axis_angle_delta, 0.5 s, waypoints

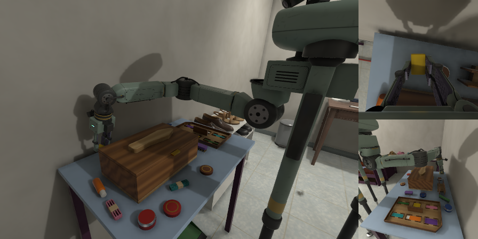R 770 359 72, 27 5 -96, 18 -98 0, 33. Base. Camera 100 649 456, 58 -73 -36, -77 -63 3

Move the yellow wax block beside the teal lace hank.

position: -7.6 -1.4 9.5; rotation: -0.02 0.04 1.00 41.4; gripper: 2.4
base: 0.0 0.0 0.0
